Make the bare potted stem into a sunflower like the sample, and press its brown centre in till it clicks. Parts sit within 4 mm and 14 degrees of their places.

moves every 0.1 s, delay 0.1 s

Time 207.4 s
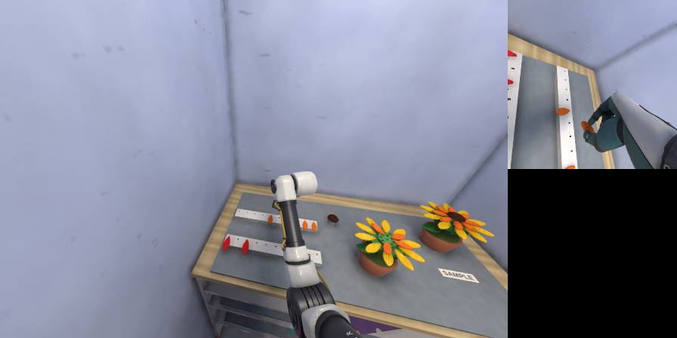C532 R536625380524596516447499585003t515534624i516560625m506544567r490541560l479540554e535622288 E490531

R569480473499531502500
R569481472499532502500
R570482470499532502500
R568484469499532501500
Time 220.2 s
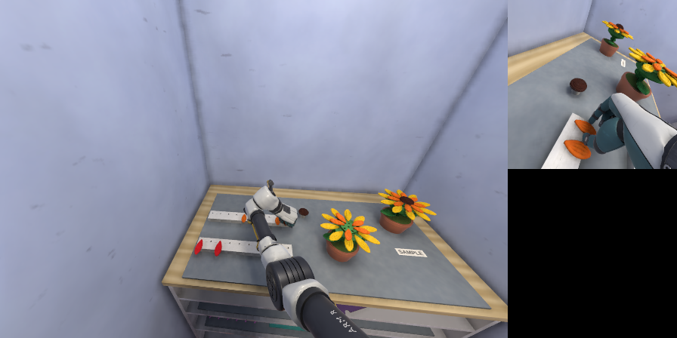C532 R540658385501598521600501491010t515529625i515563626m507543574r490540565l479539559e523609297 E490531

Rt500504499i500497499
Rt501508497i501493497m500500499r500500499l500501499
Rm500500497r500500497l500500498
Rt500510497i501493498l500500497
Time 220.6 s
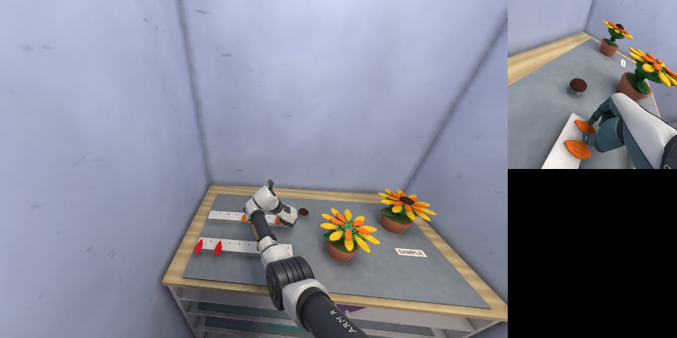C532 R540658385501598521600501491008t515530625i515561626m507543574r490540565l479539559e523609298 E490531

Rm500500497r500500497l501500497
R500497498m500500497r500500497
R500493498t501508498m500500497l500501498
R499488499
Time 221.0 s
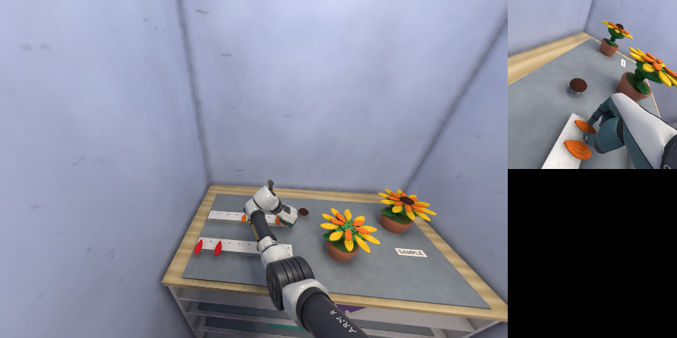C532 R540658385501598521600501491005t515532624i516560625m507544570r490540562l479539556e523609297 E490531

R499483499i501493498m500500497r500501498l500501499
R499481499
R499481499
R500480500500499500500
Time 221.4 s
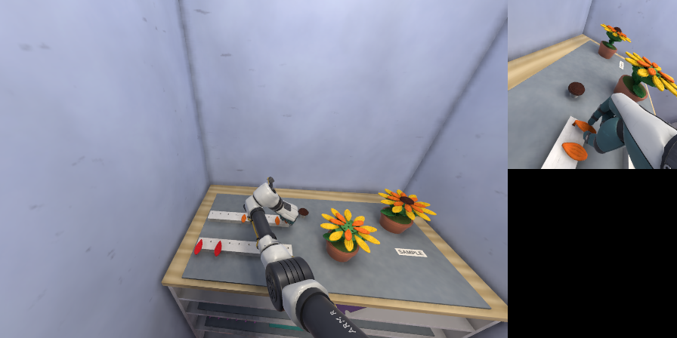C532 R540653385502598521600500491004t515532624i516559625m507544567r490541559l479540554e522609297 E490531

R502478500499496500500
R508475500499490500500
R514473500499483500500
R520472500499475501500
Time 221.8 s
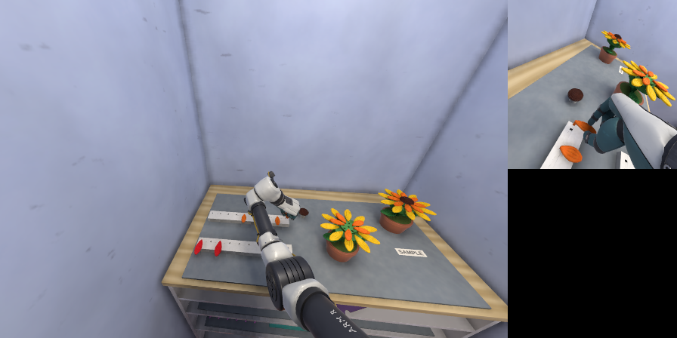C532 R541645385500598520600501497004t515532624i516559625m507544566r490541559l479540554e523610297 E490531

R524470500498468501500
R529469499498463500500
R531470498497459500500
R532472496497457499500
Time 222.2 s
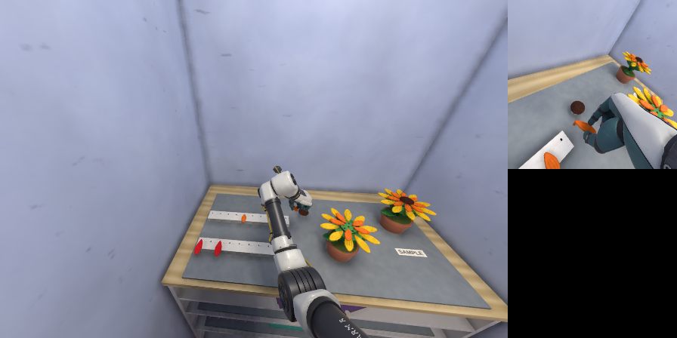C532 R550634386492598516593502535004t515532624i516559625m507544566r490541559l479540554e531616294 E490531

R531473494498456499500
R530476492498456498500
R530477491499456498500
R529479490499456498500
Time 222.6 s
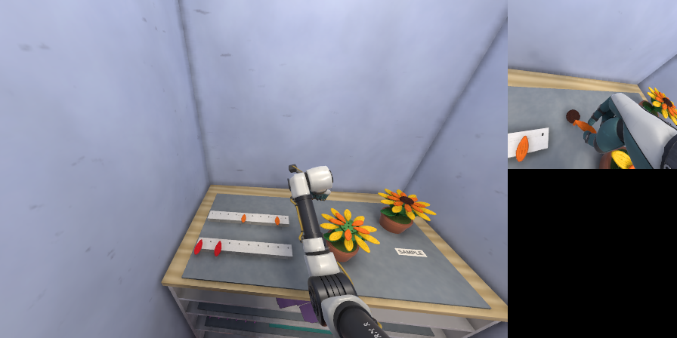C532 R562625384486599506558503581004t515532624i516559625m507544566r490541559l479540554e551618292 E490531

R529481488499456499500
R528483487499456499500
R528484485500456498500
R527486484501457499500
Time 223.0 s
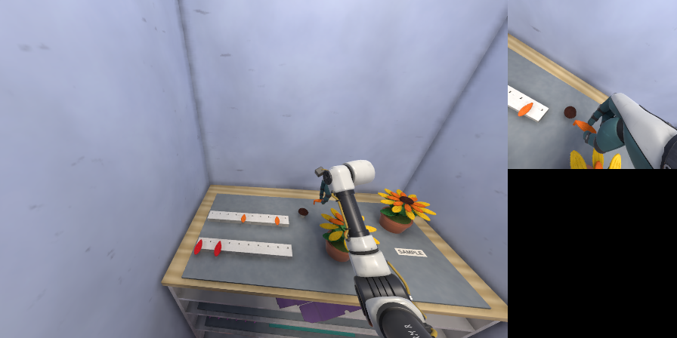C532 R574618379488599497502503600004t515532624i516559625m507544566r490541559l479540554e577612290 E490531

R527488482501458499500
R526491481502459500500
R524494480502462500500
R521496482502466501500
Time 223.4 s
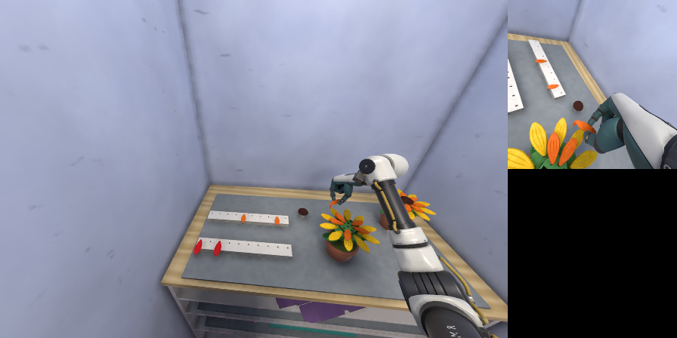C532 R585613373494600493448503585004t515533624i516559625m507544566r490541559l479540554e595601286 E490531

R518498483501470500500
R514502485501475500500
R510506487501481500500
R507507490501487501500
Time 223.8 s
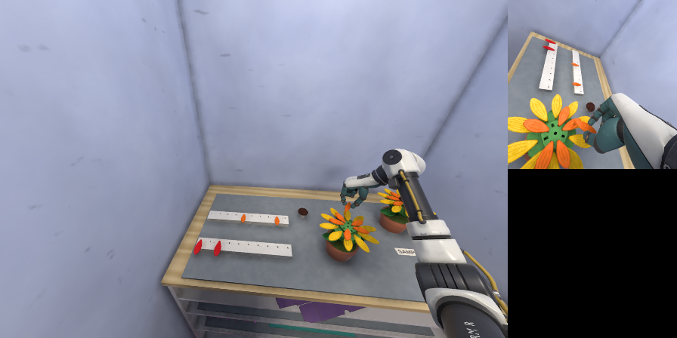C532 R592613367497600493418501557004t515533624i516559625m507544566r490541559l479540554e599594287 E490531

R503508493
R500506497500498500500
hold
hold
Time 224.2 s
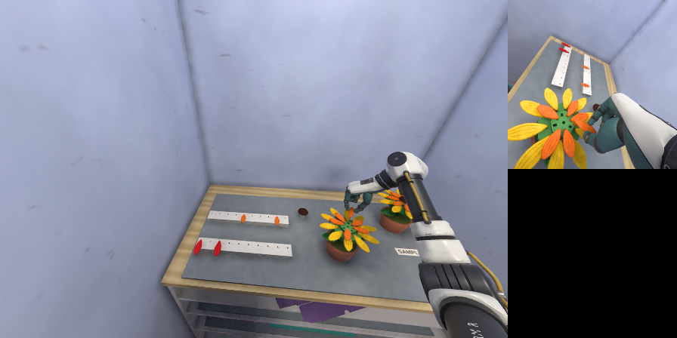C532 R595617364497600494411500546004t515533624i516559625m507544566r490541559l479540554e600594286 E490531

hold
R499498498
hold
hold
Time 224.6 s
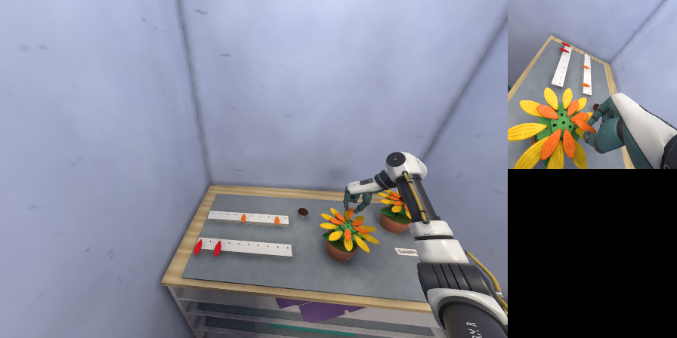C532 R594617364497600494411500546004t515533624i516559625m507544566r490541559l479540554e600594286 E490531

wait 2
R499500500500498500500
R499503500500496500500
R499504500500496500500
R500504499500496500500
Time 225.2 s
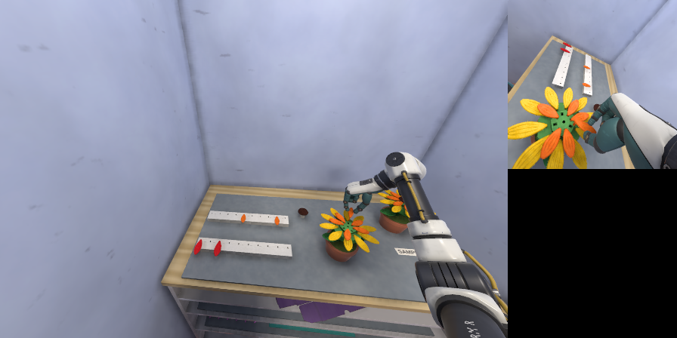C532 R595618365497600494411500545004t515533624i516559625m507544566r490541559l479540554e599594287 E490531

R499504499
R499505498
R499505498
R499504498
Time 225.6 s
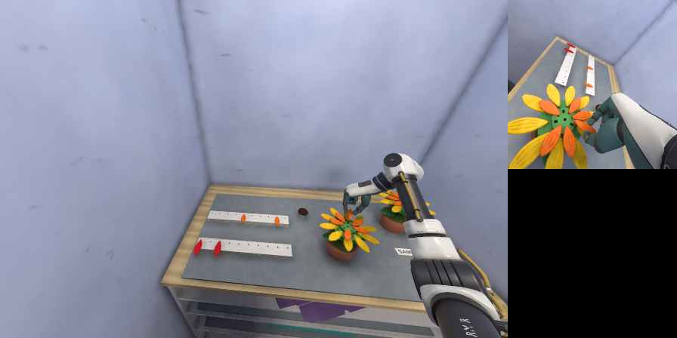C532 R595621365497600493409500541004t515533624i516559625m507544566r490541559l479540554e598595288 E490531

R499504499t502505499i501496499
R499504499m500500501
R499504498r500500501
R499503498i500495499
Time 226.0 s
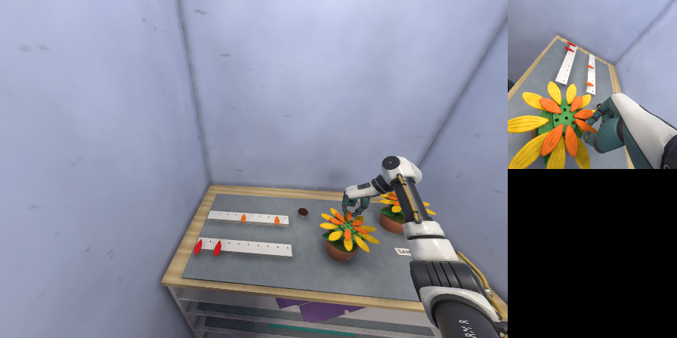C532 R595623365497600493409500541004t516533624i516559625m507544567r490541559l479540554e597595288 E490531

R499503498
R499502498
hold
hold
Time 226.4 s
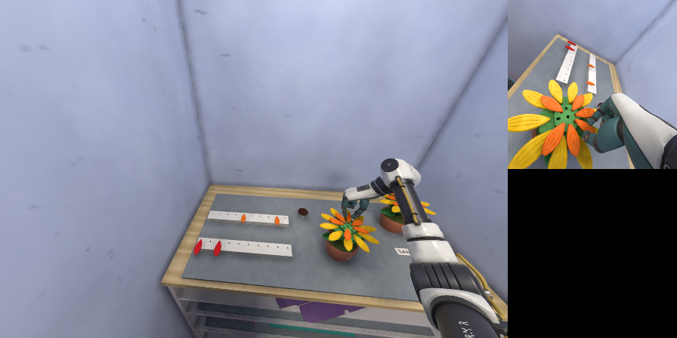C532 R595625365497600493409500541004t516532624i516559626m507544567r490541560l479540554e597596287 E490531

hold
Rt500503499i500497499
Rt500501500i500499500
Rt500498500i500502500
Rt500496500i499504500
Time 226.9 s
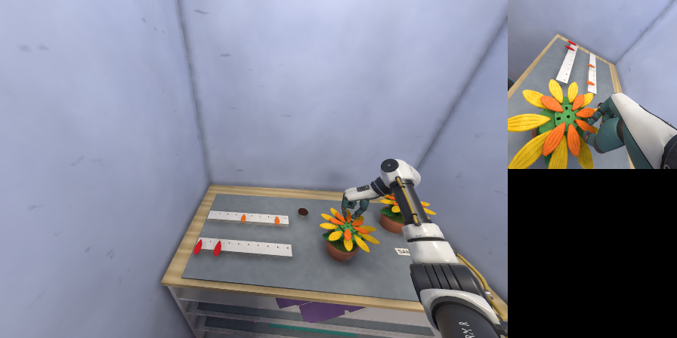C532 R595625365497600493409500541005t516532624i516560626m507544567r490541560l479540554e597596287 E490531

Rt500493500i499509500m500500501r500500501l500500501
Rm500499503r500499503l500499502
Rt500498500i500504500m500499504r500498503l500499504
Rr500499503l500499504
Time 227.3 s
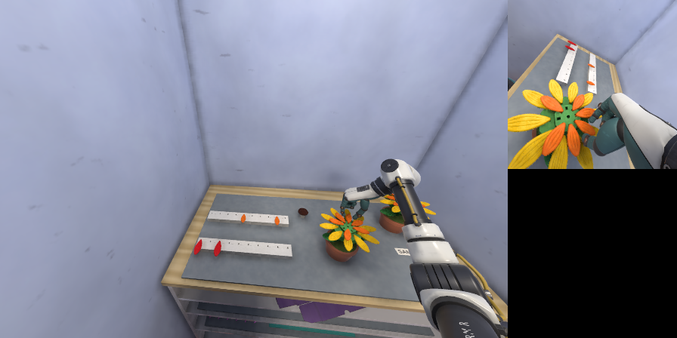C532 R595625365497600493409500541014t515526624i515567626m507544568r490541561l478540555e597596287 E490531

Rm499500502l500500502
Rm499500502r500500502l500500502
R499496499
R499492499m500501502r500500502
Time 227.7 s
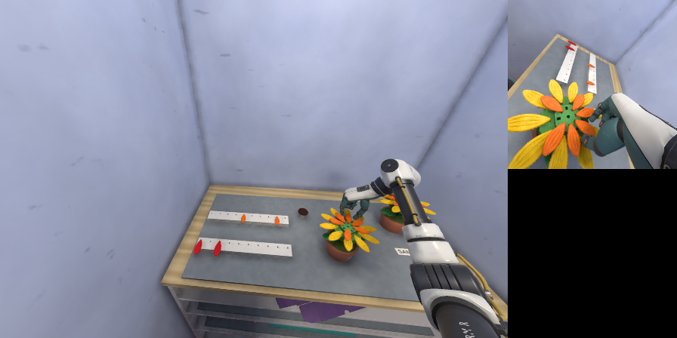C532 R595625365497600493409500541014t516526624i515568626m506543572r490540565l478539559e597596287 E490531

R497485500
R493478502502499499500
R483476506504497498500m500500501
R468482512506495497500
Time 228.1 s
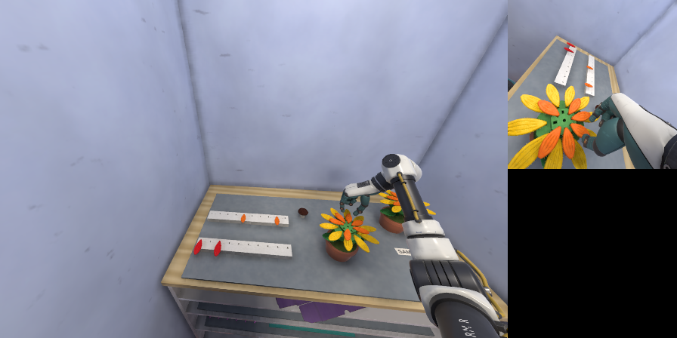C532 R593619366498600495409500540015t516526624i515568626m506544574r490540566l478539560e597595288 E490531

R453492518509493496500
R441503522512491495500
R436512522513490495500
R433520521514490496500
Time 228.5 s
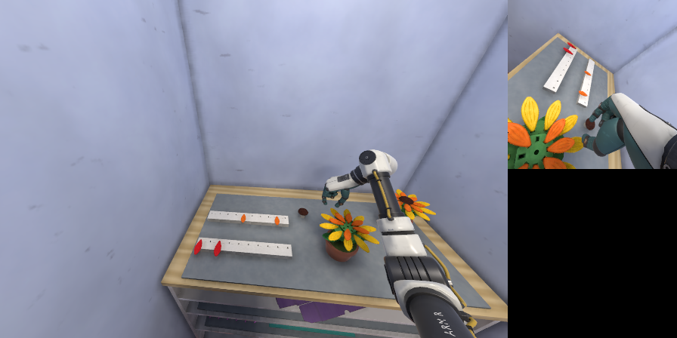C532 R575618374503600508405500531014t516526624i515568626m506543574r490540566l478539560e588599293 E490531

R435526518514491497500
R437531515513491497500
R442533512512492498500
R446535510511493498500
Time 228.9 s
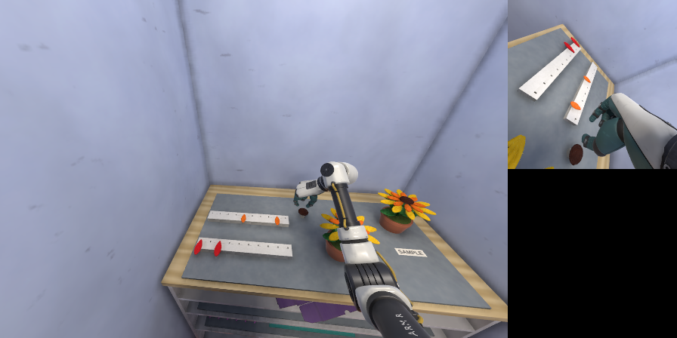C532 R551629382505597526402500519014t516526624i515568626m506543574r490540566l478539560e569610295 E490531

R455534507510494499500
R463531504508495499500
R472527502506496499500
R479523501504497500500
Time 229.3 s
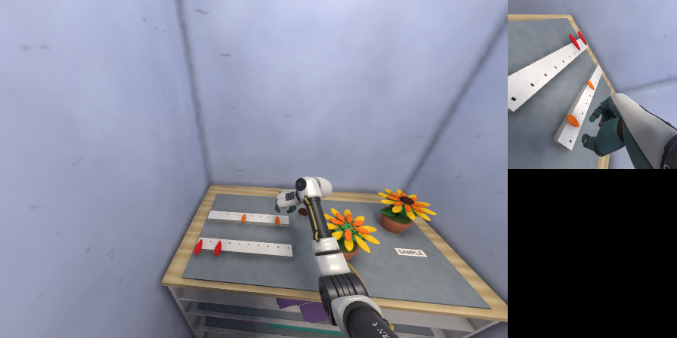C532 R534642385504593537401500511014t516526624i515568626m506543574r490540566l478539560e555618292 E490531

R487519500
R493514499
R498507499501500500500
R499502499
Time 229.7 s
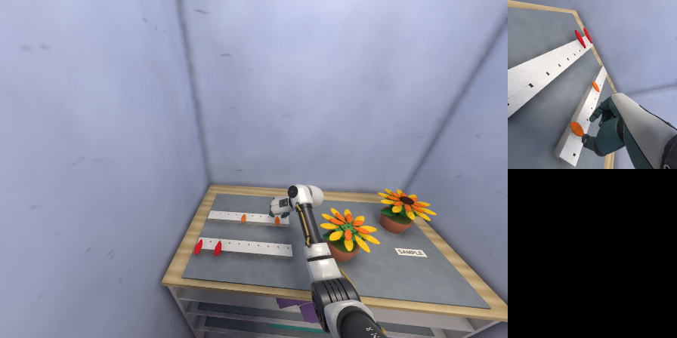C532 R529650386503592540400500509014t516526624i515568626m506543574r490540566l478539560e550620290 E490531

hold
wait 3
R500502499
R500506500
R500510500500500499500
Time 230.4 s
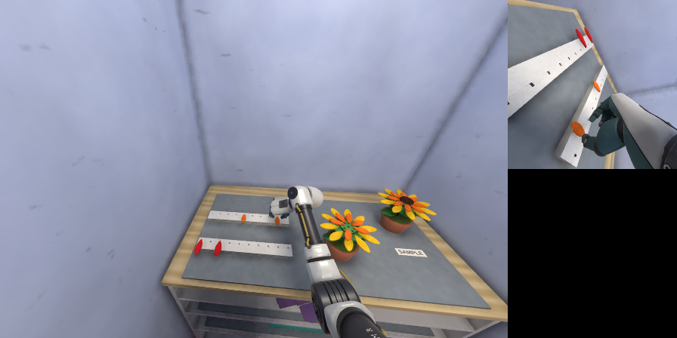C532 R529651386503591540400500509014t516526624i515568626m506543574r490540566l478539560e550621290 E490531

R500510499
R499510499
R499508498
R499506499
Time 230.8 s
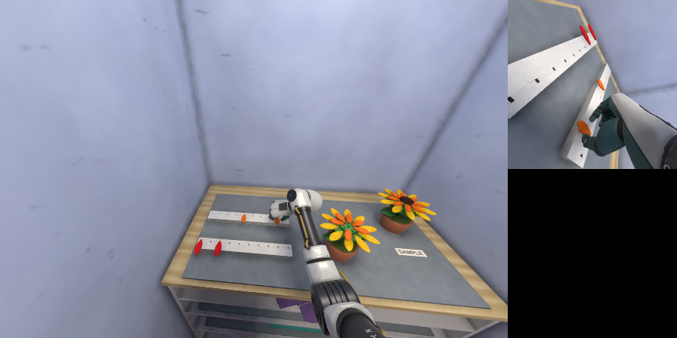C532 R530655386504591540400500509014t516526624i515568626m506543574r490540566l478539560e549621289 E490531

R499503499
R499501499
hold
hold
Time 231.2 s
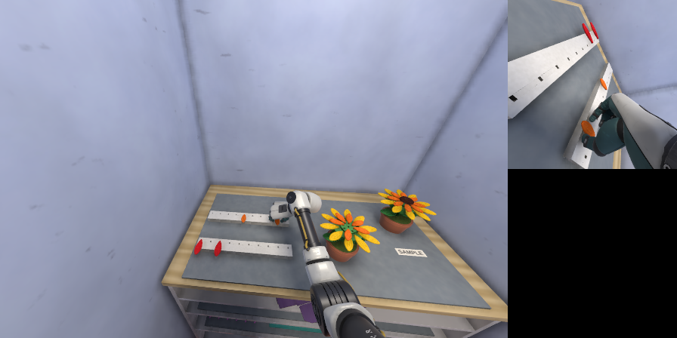C532 R530658386504591540400500509014t516526624i515568626m506543574r490540566l478539560e549621289 E490531

Rt499505500i500493500
hold
Rt500505500i501492499
Rt500504500i501492499
Rt500501500i500495499
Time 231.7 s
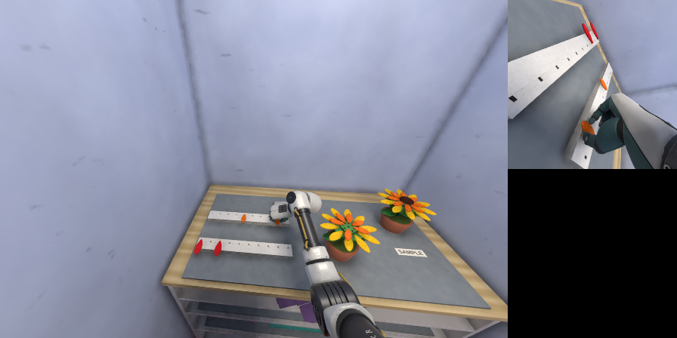C532 R530658386504591540400500509007t515530625i515562626m506543574r490540566l478539560e549622289 E490531

Rt501505498i501493498m500500498r500501498l501500498
Rt501506498m500500497r500500497
Rt501508498i501493498m500500497l501500497
R499496499m500500497r500500497
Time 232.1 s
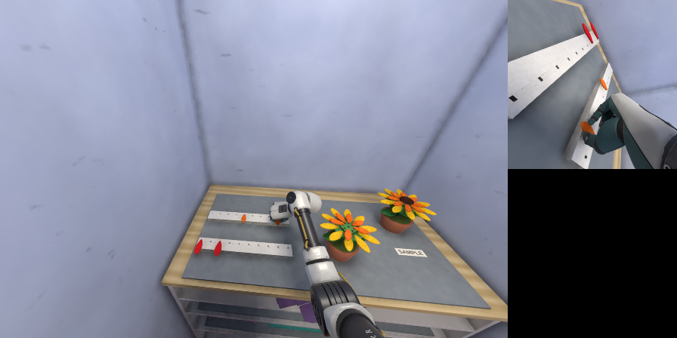C532 R530658386504591540400500509006t515531624i516560626m506543573r490540564l479539558e549622289 E490531

R499492499m500500497r500500497l500500498
R499488499i501493498m500500497l500500498
R499484499m500500497r499501498l500501498
R499482499
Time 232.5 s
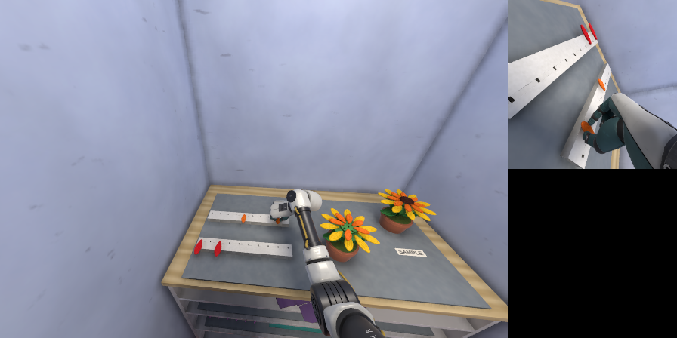C532 R530655386504591540400500509005t515532624i516559626m506544569r491540561l479539555e549621289 E490531

R499481499
R501480498500501500500m500500499r500501499l500501499
R502478497500502500500
R507474493500505500500
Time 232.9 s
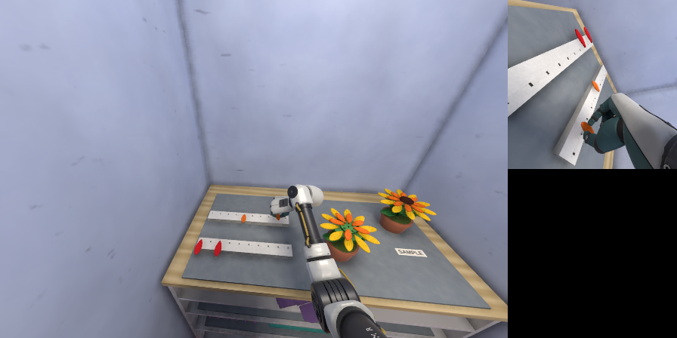C532 R530648386504591540400500510004t515532624i516559626m507544567r490541560l478541554e550621290 E490531

R512469488500508500500
R521464481500513500500
R528459475499519500500
R536457470498524501500
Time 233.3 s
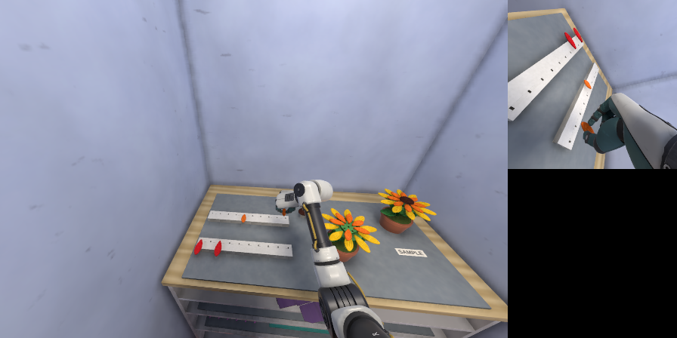C532 R536636381510591540403500523004t515532624i516559625m507544567r490541559l478541554e554622288 E490531

R541455466498528501500
R546457463497531502500
R547461462497534502500
R547468464496535503500
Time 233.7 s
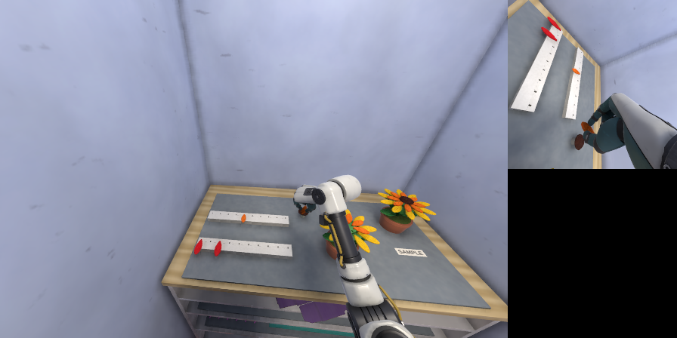C532 R553620367521593531418499558004t515532624i516559625m507544567r490541559l478541554e569624281 E490531

R544476467496534503500
R540484471497531504500
R533493476497527503500
R525501481498522503500
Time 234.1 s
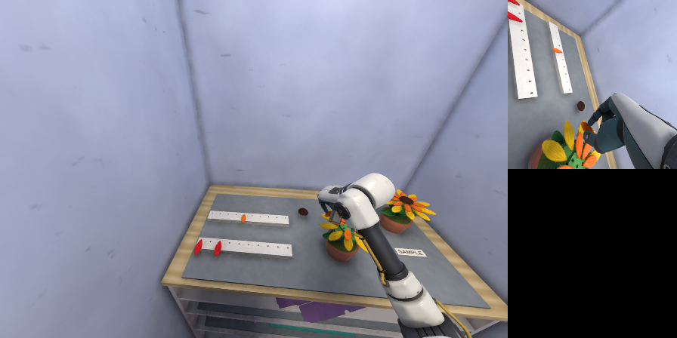C532 R571612355527595516451499587004t515532624i516559625m507544567r490541559l478541554e591617272 E490531

R517508487498516503500
R510511492499510502500
R504511497499505501500
R500507500500502500500
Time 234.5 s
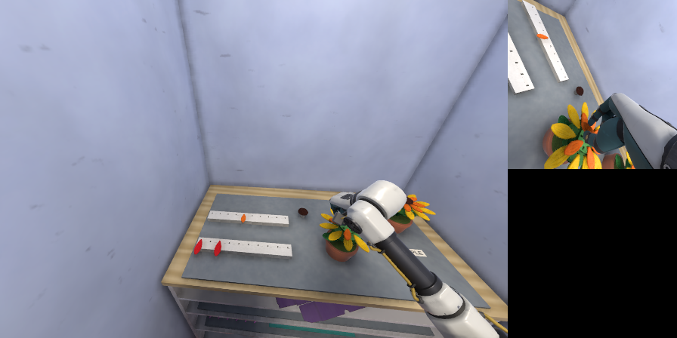C532 R577615350527596509468500595004t515532624i516558625m507544567r490541559l478541554e604609263 E490531

hold
hold
hold
hold
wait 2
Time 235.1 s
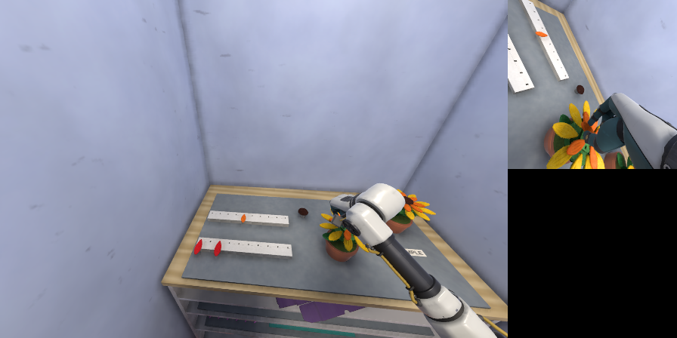C532 R577617350527596508470500595004t515532624i516558625m507544567r490541559l478541554e604610262 E490531

hold
R498499501
R497499501
hold
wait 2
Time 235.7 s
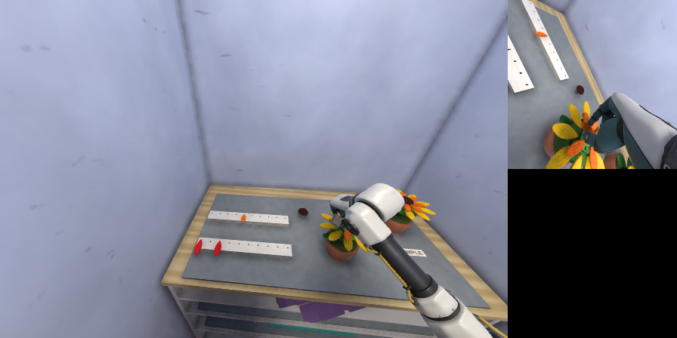C532 R577617350527596508470500595004t515532624i516558625m507544567r490541559l478541554e603611262 E490531

R499499500
R499501501500501500500
R500503501500502500500
R499504501500503500500
R499504501500503500500
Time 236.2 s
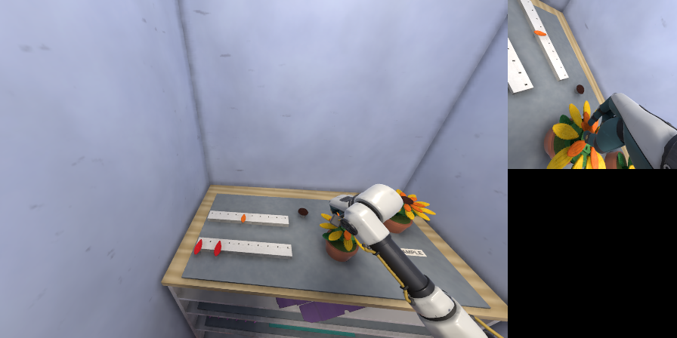C532 R578618350527596508472500596004t515532624i516558625m507544567r490541559l478541554e602612262 E490531

R498505501
R499505500
R499505500
R499505500
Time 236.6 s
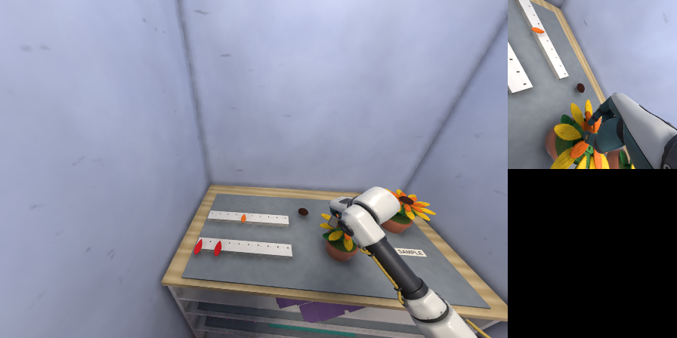C532 R578620350527596507474500596004t515532624i516558625m507544567r490541559l478541554e599615262 E490531

R498505500t501505499i500496499
R498505500
R499504500m500500501r500500501l501499501
R499504500
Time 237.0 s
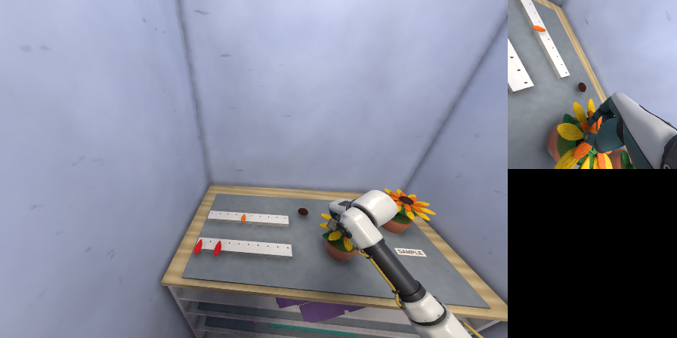C532 R578623351527596507474500596004t516533624i516559626m507544567r490541559l478541554e598616261 E490531

R499504500
R499503500
R499502500
hold
